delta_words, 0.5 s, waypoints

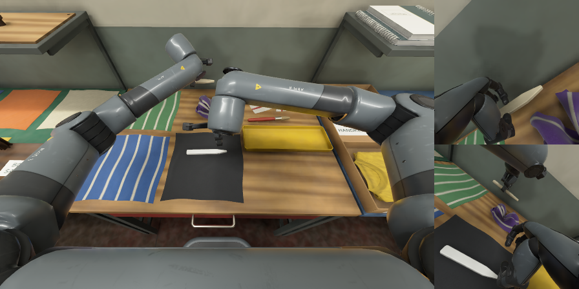R 8 445 352, -1 100 0, 7 0 100, 17, tips 17 23 108, 26 70 109, 6 44 75, -13 40 67. L -103 435 642, 0 100 6, 6 6 -100, 8, tips 17 -28 107, 25 -61 109, 6 -44 65, -13 -41 59. Base. Head 0 55. Camera 1303, 0 82 57, 100 0 0

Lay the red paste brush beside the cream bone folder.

R right 1 up 1 away 1 tipaway 0 open 15t500488512i502516513m500508523r500501515 L up 1 close 8t501498499i500503499m500500500r500500500 B500500500
